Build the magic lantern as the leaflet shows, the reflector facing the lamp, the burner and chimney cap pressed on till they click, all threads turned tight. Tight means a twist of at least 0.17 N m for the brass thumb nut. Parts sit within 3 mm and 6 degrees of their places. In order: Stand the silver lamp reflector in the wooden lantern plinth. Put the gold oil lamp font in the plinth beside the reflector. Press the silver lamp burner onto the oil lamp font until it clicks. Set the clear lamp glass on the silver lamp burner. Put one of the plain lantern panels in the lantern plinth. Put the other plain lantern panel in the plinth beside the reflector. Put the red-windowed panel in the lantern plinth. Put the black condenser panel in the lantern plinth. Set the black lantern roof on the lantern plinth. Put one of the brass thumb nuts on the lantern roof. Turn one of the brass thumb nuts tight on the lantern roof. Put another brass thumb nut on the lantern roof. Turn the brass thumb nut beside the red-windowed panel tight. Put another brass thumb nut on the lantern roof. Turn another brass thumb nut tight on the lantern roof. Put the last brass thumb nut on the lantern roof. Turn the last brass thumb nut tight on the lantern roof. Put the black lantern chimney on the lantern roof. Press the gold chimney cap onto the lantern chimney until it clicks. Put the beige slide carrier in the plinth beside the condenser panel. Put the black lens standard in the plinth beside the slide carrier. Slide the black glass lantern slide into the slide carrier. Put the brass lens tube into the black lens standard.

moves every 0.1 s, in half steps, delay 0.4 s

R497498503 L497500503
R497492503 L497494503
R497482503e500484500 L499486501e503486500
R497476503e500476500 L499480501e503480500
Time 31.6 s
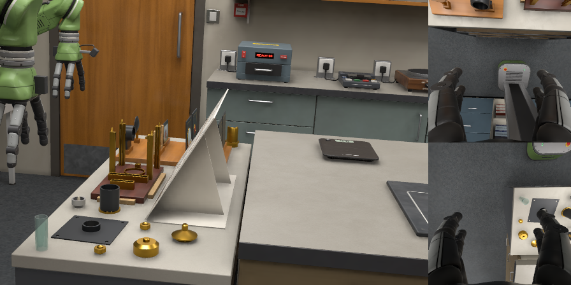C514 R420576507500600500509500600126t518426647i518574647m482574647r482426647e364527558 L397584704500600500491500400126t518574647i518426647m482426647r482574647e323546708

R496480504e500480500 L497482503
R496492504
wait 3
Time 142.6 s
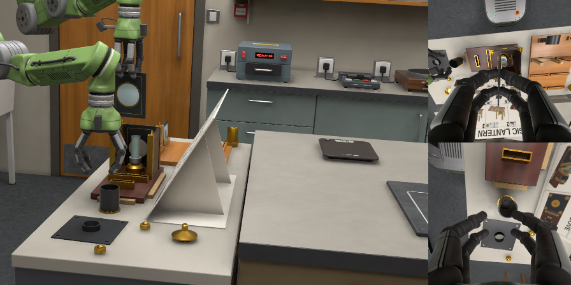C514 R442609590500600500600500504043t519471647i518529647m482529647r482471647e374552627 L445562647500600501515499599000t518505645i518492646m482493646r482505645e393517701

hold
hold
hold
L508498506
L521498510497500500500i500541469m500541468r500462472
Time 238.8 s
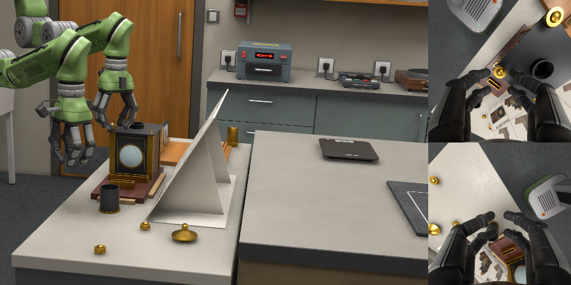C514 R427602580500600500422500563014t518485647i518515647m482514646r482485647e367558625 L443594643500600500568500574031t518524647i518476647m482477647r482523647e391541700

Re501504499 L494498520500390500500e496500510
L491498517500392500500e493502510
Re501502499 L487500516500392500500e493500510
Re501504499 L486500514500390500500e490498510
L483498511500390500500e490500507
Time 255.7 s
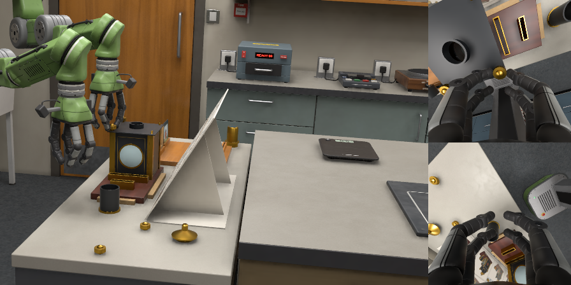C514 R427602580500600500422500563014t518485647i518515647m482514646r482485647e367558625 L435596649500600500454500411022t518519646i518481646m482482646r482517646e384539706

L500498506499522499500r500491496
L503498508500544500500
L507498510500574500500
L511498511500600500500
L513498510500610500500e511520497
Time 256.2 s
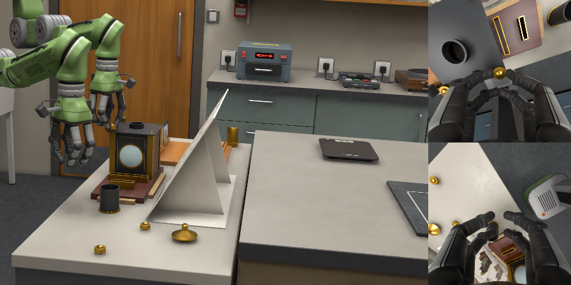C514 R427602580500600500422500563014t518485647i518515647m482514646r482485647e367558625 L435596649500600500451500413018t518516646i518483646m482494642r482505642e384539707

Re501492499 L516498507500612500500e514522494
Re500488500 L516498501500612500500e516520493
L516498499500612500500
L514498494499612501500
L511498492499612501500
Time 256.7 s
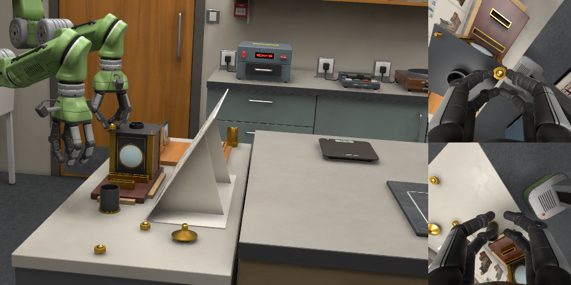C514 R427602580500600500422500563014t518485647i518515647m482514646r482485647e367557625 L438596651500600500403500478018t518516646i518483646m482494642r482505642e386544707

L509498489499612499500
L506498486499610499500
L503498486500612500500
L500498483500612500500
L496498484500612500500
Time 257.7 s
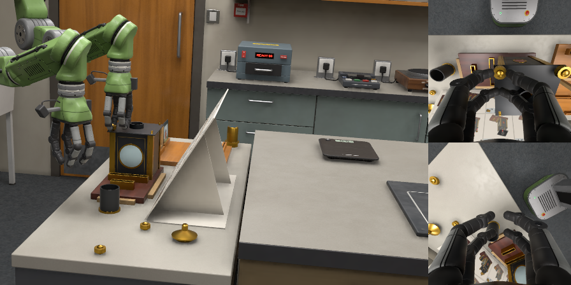C514 R427602580500600500422500563014t518485647i518515647m482514646r482485647e367557626 L444596645500600500534500594018t518517646i518483646m482494642r482505642e392550700

L480498500499612499500
L480498503500612500500
L482498507500610500500e492506503
L482498510500610500500e490500507
Re501500499 L484500513500612500500e490496510
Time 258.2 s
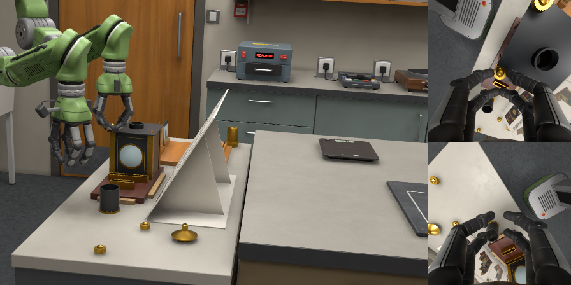C514 R427602580500600500422500563014t518485647i518515647m482514646r482485647e367557626 L440596642500600500599500515018t518517646i518483646m482494642r482505642e391554698

L487500516500610500500
L491498514500590500500
L494498511500566500500
L496498507500536500500
L499498504500512500500
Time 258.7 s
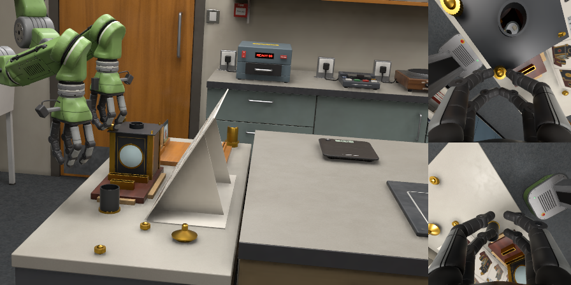C514 R427602580500600500422500563014t518485647i518515647m482514646r482485647e367556626 L435596644500600500561500421018t518517646i518483646m482494642r482505642e388556701

hold
hold
Lt500488496i500516494m500507497r500493497
Lt500496499i500506498m500502499r500498499
L499498501500496500500t500501500i500499500m500499500r500501500
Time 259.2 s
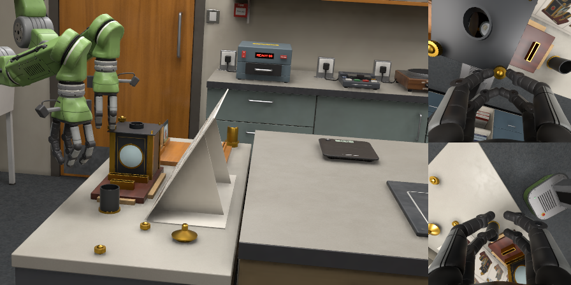C514 R427602580500600500422500563014t518485647i518515647m482514646r482485647e367556626 L435596645500600500524500403018t518517646i518483646m482494642r482505642e387557702

L499498501500490500500t500501500i500499500m500499500r500501500
L499498499500474500500t500502500i500499500m500498500r500502500
L500496494500452500500t500502500i500498500m500498500r500502500
L504494490500424500500t500505500i500495500m500493501r500508501
L507492490500402500500t500504500m500490503r500511503
L510494493500392500500t500502500i500498500m500489503r500511503
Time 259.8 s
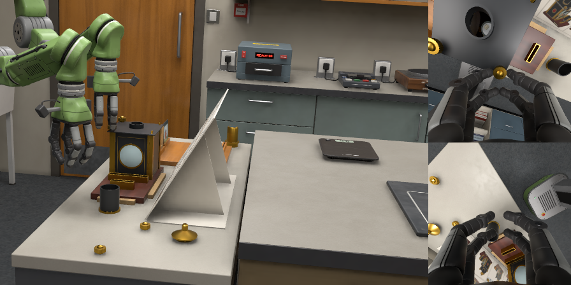C514 R427602580500600500422500563014t518485647i518515647m482514646r482485647e367556626 L435596645500600500534500406022t518519647i518481647m482492642r482507642e387557701

L513498496501390499500m500492503r500508503
L514498497500392497500m500495502r500505502
L516498501499392499500m500497501r500503501
L516498504499390499500r500502500
L516496507500390500500
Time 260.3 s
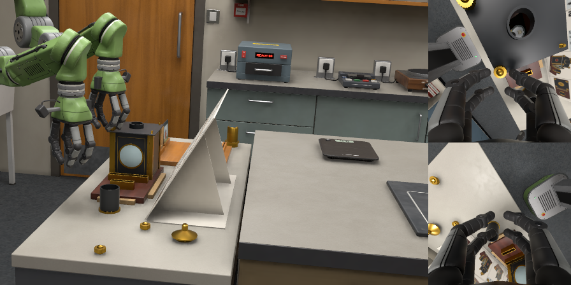C514 R427602580500600500422500563014t518485647i518515647m482514646r482485647e367556626 L438595642499600501595501468031t518524647i518477647m482480646r482520646e389550699

L511498511500392500500m500499500
L510498516499392499500
L507498516499392499500
L506498517500390500500
L500500520500390500500
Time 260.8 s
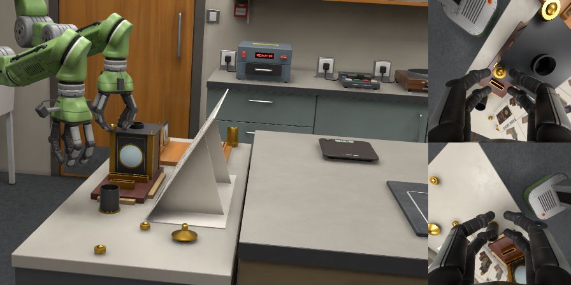C514 R427602580500600500422500563014t518485647i518515647m482514646r482485647e367556626 L442595643500600500575500566031t518524647i518477647m482477647r482523646e391544700

L497498520500390500500
L494498520500392500500
L491498517500392500500e493500513
L487500516500392500500e491508511
Re501502499 L486498514500390500500e490500510
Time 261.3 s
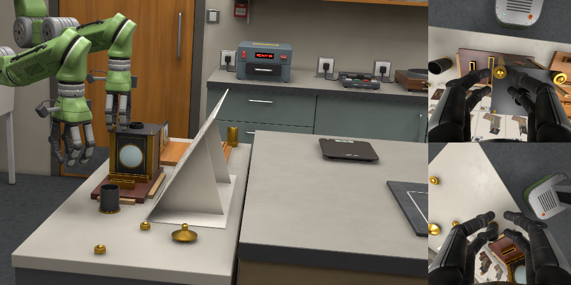C514 R427602580500600500422500563014t518485647i518515647m482514646r482485647e367556626 L444595647500600500481500598031t518523647i518477647m482477647r482523646e390539703

L484498510500390500500e489500508
Re501504499 L482500507500390500500e490500507
L480498503500392500500e490500504
L480498500500390500500e492504503
L483502497500390500500e493504499
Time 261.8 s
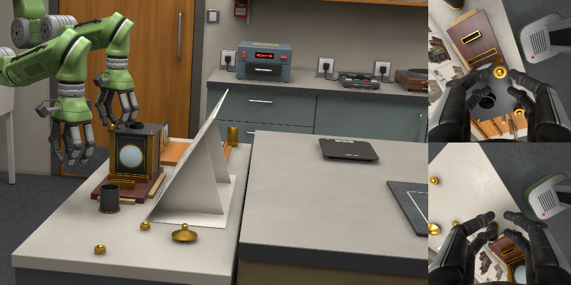C514 R427602580500600500422500563014t518485647i518515647m482514646r482485647e367557625 L440595651500600500403500522031t518523647i518477647m482477647r482523646e387539706

L484504496500394500500e494504497
L487502493500410500500e497502497
Re501502499 L490502493500430500500e499494496
L494502497500456500500
L496500499500478500500t500497500i500503500m500503500r500498500
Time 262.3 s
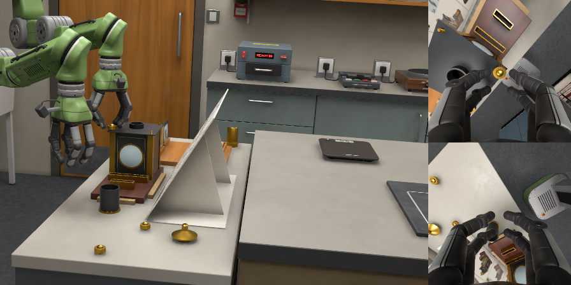C514 R427602580500600500422500563014t518485647i518515647m482514646r482485647e367557625 L436595650500600500424500435031t518523647i518477647m482477647r482523646e385540707

Lt500491500i500508500m500509500r500492500
L497498503499498499500t500496500i500503500m500503500r500497500
Lt500496498i500507498m500507498r500493498
L497500503500500500500t500494497i500512496m500510496r500490496
Lt500491497i500513495m500511496r500489496
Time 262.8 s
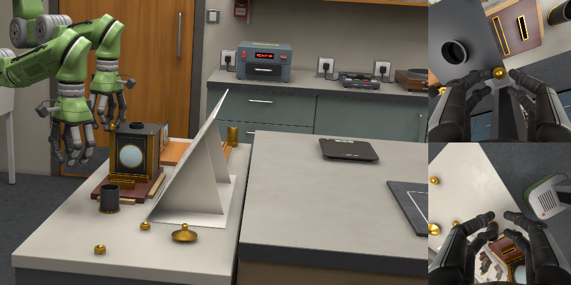C514 R427602580500600500422500563014t518485647i518515647m482514646r482485647e367558625 L435596648500600500454500411024t518520647i518480647m482480647r482521647e384539706

L499498501t500492497
L499498501500504500500t500494498i500509497m500501500r500499500
L500498506500522500500t500496499i500506498m500495502r500505502
L503498508500544500500
L507498510500574500500
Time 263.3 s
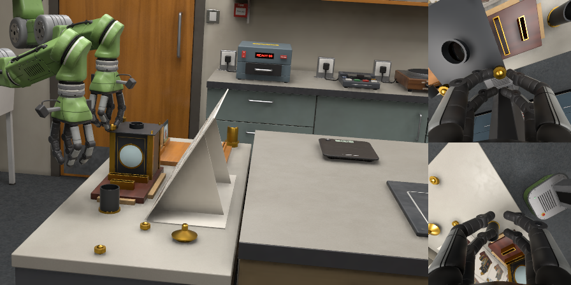C514 R427602580500600500422500563014t518485647i518515647m482514646r482485647e367558625 L435596649500600500454500411019t518517646i518482646m482492643r482508643e384539707

L511498511500600500500m500499500r500500501
L513498510499610501500t500495499i500508498m500502500r500498500e510520499
Re501494499 L516498507500610500500t500494498i500510497m500504499r500496499e513522496
L516498504500612500500t500493497i500511496m500504498r500496498
L514498500500612500500t500491497i500511496m500504498r500496498
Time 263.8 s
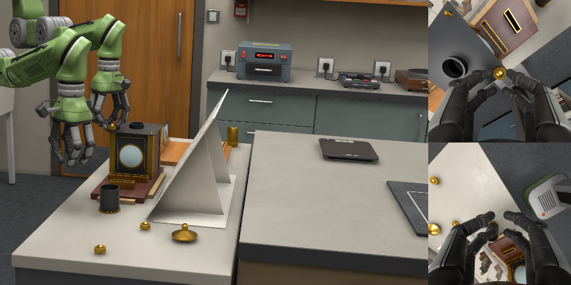C514 R427602580500600500422500563014t518485647i518515647m482514646r482485647e367558625 L437596650500600501414500448019t518517646i518482646m482488645r482513645e385541707

L513498496500612500500i500513495m500504498r500496498
L513498493500612500500t500491497
L510500490499612501500
L507498487497612500500
L503498486499612499500
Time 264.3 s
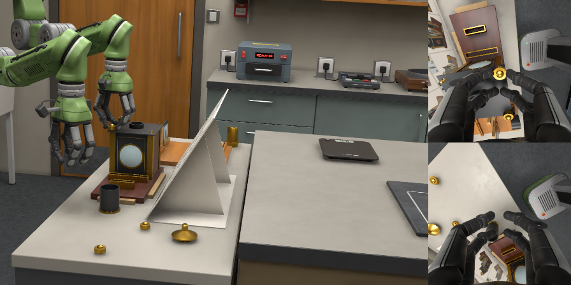C514 R427602580500600500422500563014t518485647i518515647m482514646r482485647e367557626 L441596650500600501413499550018t518517646i518483646m482493643r482507643e388546705

L501498484500612500500
L496498484500612500500
L493498484499610499500
L490498487499612499500
L486498489500612500500
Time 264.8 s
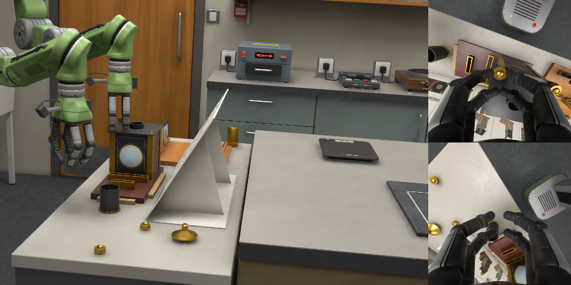C514 R427602580500600500422500563014t518485647i518515647m482514646r482485647e367557626 L444596646500600500502500600018t518517647i518483646m482493642r482507642e392548701

L483498491500612500500
L483498494500608500500
L484498499500590500500i500512496
L487498501500566500500
L493498501500536500500
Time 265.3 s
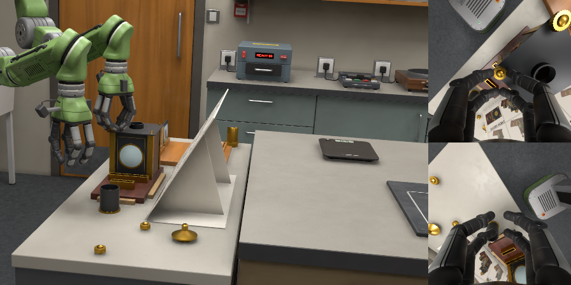C514 R427602580500600500422500563014t518485647i518515647m482514646r482485647e367557626 L441596643500600500589500546018t519517647i518483646m482493642r482507642e391552699

L496498501
hold
hold
Lt499483492i501523490m500512494r500488494
Lt499473486i501536480m500525485r500475485
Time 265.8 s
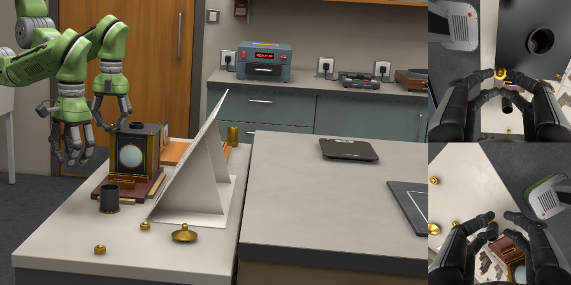C514 R427602580500600500422500563014t518485647i518515647m482514646r482485647e367557626 L439596642500600500600500496019t519517647i518483646m482493642r482507642e390554698

L497498503t499469482i501541474m500529480r500471480
L497498503t500468482i501542473m500529480r500470480
L497498503500502500500i501542473
Li501542473r500471480
Li501542473m500529480
L496498504500506500500
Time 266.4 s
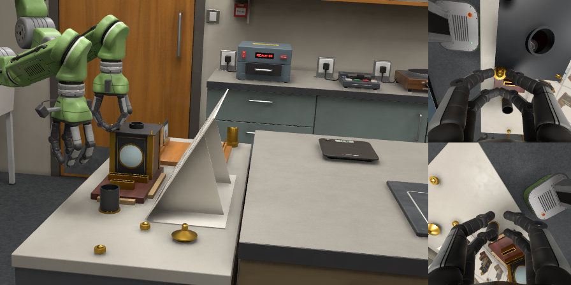C514 R427602580500600500422500563014t518485647i518515647m482514646r482485647e367557626 L439596642500600500600500497016t518516646i518484646m482495641r482505641e390554698

L494498503500518500500
L493498504500526500500
L493498504500528500500
L493498504500528500500
L493498504500530500500
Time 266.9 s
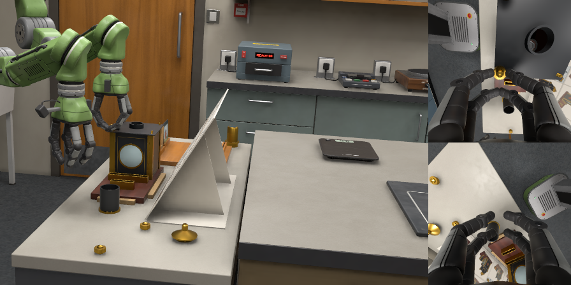C514 R427602580500600500422500563014t518485647i518515647m482514646r482485647e367557626 L439596642500600500599500490016t519516646i518484646m482495641r482505642e390554698

L493498504500524500500i501542473
Li501542473
Li501542473
Li502542473
Li502542473
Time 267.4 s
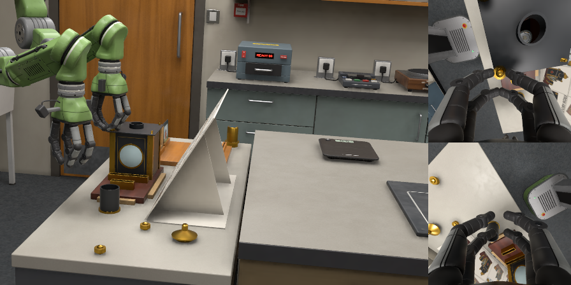C514 R427602580500600500422500563014t518485647i518515647m482514646r482485647e367557626 L438596642500600500594500465016t519516646i518484646m482495641r482505642e390556699

L497498503500506500500i502542473
L496498504500514500500i502542473
L494498506500520500500i502543473
L494498506500524500500i502542473
L496498504500520500500i502542473
L496498504i502542473
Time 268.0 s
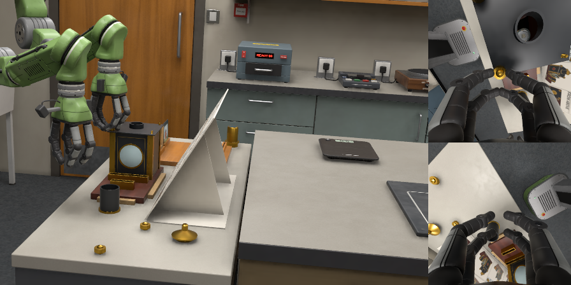C514 R427602580500600500422500563014t518485647i518515647m482514646r482485647e367557626 L437596642500600500592500460016t519516646i518484646m482495641r482505642e390556699

Lt498469482i502543473
Li502542473
Li503542473
L497498503500506500500i503542473
Re501502499 L496498504500516500500i503542473e499492501
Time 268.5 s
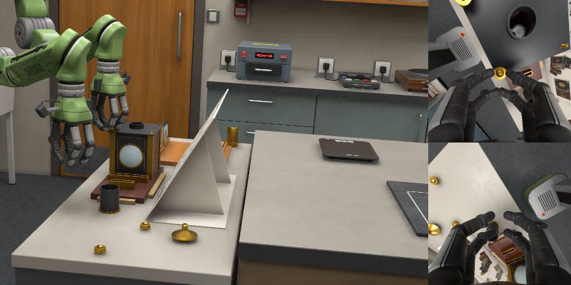C514 R427602580500600500422500563014t518485647i518515647m482514646r482485647e367557626 L437596642500600500586500449016t519516646i518484646m482495641r482505642e389556699

L494498506500522500500i503543473
L494498506499524499500i503542473
L496498504499520499500i503543473
Li503543473
Li503542473
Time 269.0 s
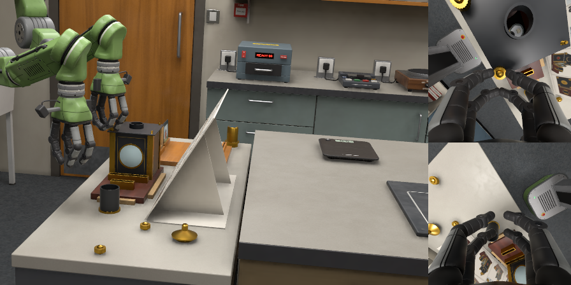C514 R427602580500600500422500563014t518485647i518515647m482514646r482485647e367557626 L437596643500600500581501441017t519516646i518484646m482495641r482505642e389555699

Li503542473
Li503542473
L496498501i503542473
Li503542473
L497498500i503542473
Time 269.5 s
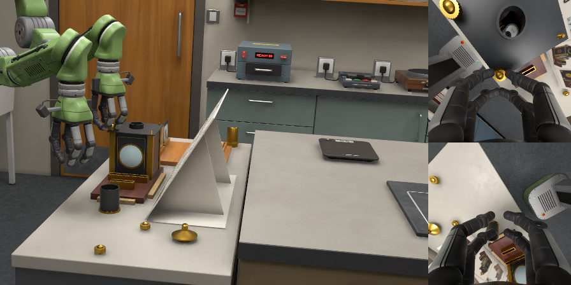C514 R427602580500600500422500563014t518485647i518515647m482514646r482485647e367557626 L437596644500600500576500435016t518516646i518484646m482495641r482505642e389556700

Li503542473
Lt500480491i502528486m500519489r500481489
Lt500497499i500505499m500504499r500496499
Lt500501500i500499500m500499500r500501500
Lt500501500m500498500r500502500
Lt500501499i500499499m500498499r500502499
Lt500502500i500499500m500498500r500502500
Lt500505500i500496500m500491502r500509502
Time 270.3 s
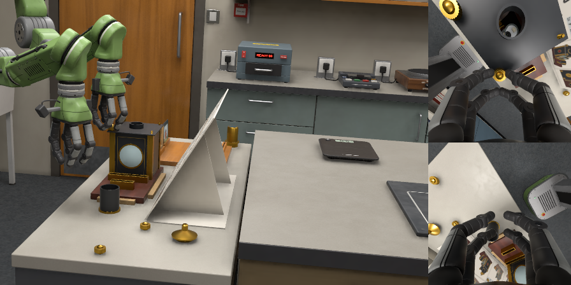C514 R427602580500600500422500563014t518485647i518515647m482514646r482485647e367557625 L437596644500600500575500434018t518517646i518482646m482494642r482506643e389556700

Lt500505500i500496500m500488503r500512503
Lt500503500i500497500m500489503r500511503
Lm500493502r500507502
Lt500499501m500496502r500504502
hold
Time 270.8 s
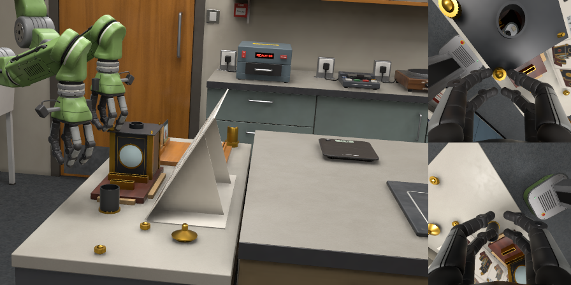C514 R427602580500600500422500563014t518485647i518515647m482514646r482485647e367557625 L437596643500600500576500434030t518523646i518477646m482483644r482517644e389556700

hold
Lm500499500r500501500
hold
Lt500501500
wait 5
L497496503
L496486501
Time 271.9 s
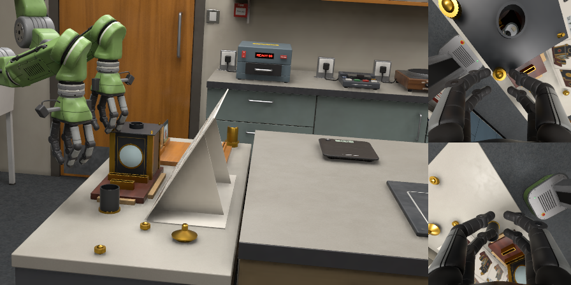C514 R427602580500600500422500563014t518485647i518515647m482514646r482485647e367557625 L437596643500600500576500434030t518523647i518477646m482477646r482523647e389556700

L496474501t500503500i500497500m500497500r500503500
L496462504500496500500t500508500i500492500m500491500r500509500
L500452511500488500500t500511500i500489500m500489500r500511500
L507452535500476500500
L514460562501464501500
L520472588501446501500m500498500r500502500
L522484605500432500500
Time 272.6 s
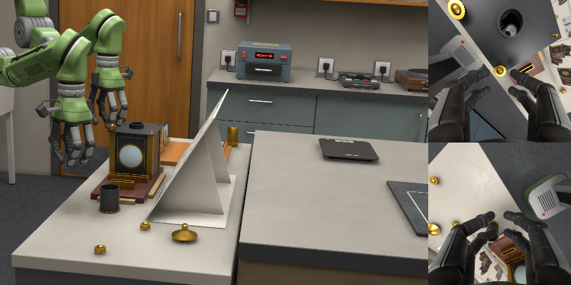C514 R427602580500600500422500563014t518485647i518515647m482514646r482485647e367557625 L436590644500600500577500436041t518529647i518472646m482472647r482528647e389551700

L522494605500424500500
L518500595501420501500
L515504581501418501500
L513508572501418501500
L511508565501420501500
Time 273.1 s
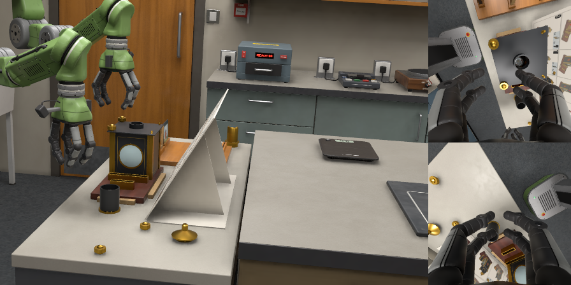C514 R427602580500600500422500563014t518485647i518515647m482514646r482485647e367557625 L441582664501600499598499479053t518535647i518465646m482465647r482534647e386546714

L508508562501420501500e490498527
L508508559501420501500e494510523
L507508555503420500500e494512520
L506508554503420500500
L506508551500418500500
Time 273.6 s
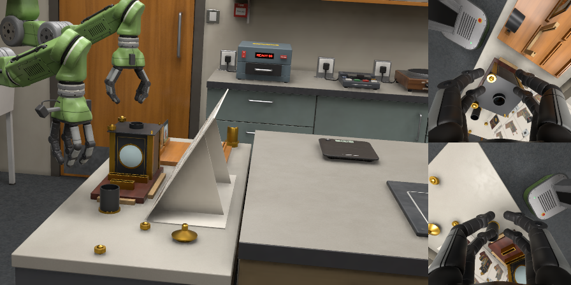C514 R427602580500600500422500563014t518485647i518515647m482514646r482485647e367557625 L445583684500600499584500554053t518535647i518465646m482465647r482535647e382545724

L504508547500418500500
L504508547500420500500
L504508547500420500500
L504508547500420500500
L503508545501422499500
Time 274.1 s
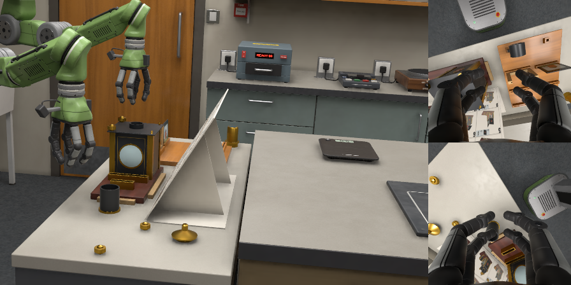C514 R427602580500600500422500563014t518485647i518515647m482514646r482485647e367557625 L448586699500600500522500598053t518535647i518465646m482465647r482535647e380545729

L501508544501420499500
L501508544500420500500
L503508545500420500500
L503510545500420500500
L503510545500420500500
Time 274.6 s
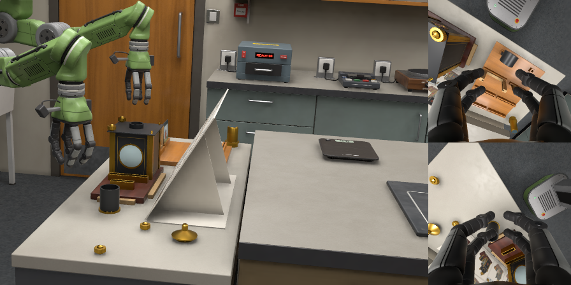C514 R427602580500600500422500563014t518485647i518515647m482514646r482485647e367557625 L449588711500600500448500585053t518535647i518465646m482465647r482535647e378547733

L500508545500420500500
L500508545500420500500
L500508548503420500500
L501510550503420500500
L500510551500420500500
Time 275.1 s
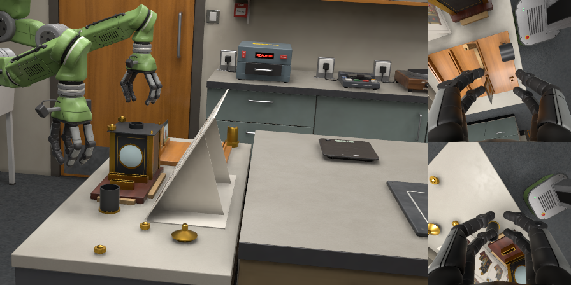C514 R427602580500600500422500563014t518485647i518515647m482514646r482485647e367557625 L450591723500600499403500525053t518535647i518465646m482465647r482535647e376548737

L500510554500420500500
L500510557501420499500
L498510558501420499500
L497512562500420500500
L496514569500420500500
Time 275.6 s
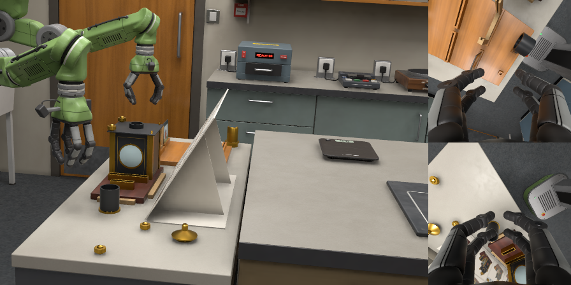C514 R427602580500600500422500563014t518485647i518515647m482514646r482485647e367557625 L451594737499600500413499450053t518535647i518465646m482465647r482535647e376548740

L496514578501420499500
L493514586501420499500
L488512599501424499500
L487512606503430500500
L484510598503442500500
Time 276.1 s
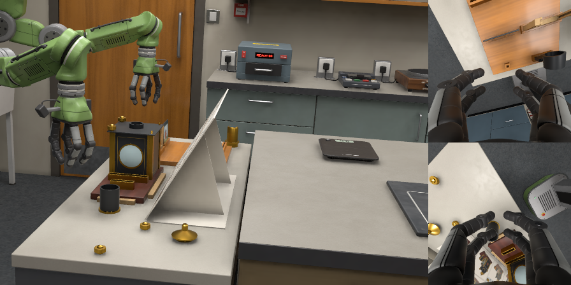C514 R427602580500600500422500563014t518485647i518515647m482514646r482485647e367557625 L451598754499600499473499404053t518535647i518465646m482465647r482535647e376548744

L484506578501458499500
L484504552501474499500
L489500531503486500500
L493498513
hold
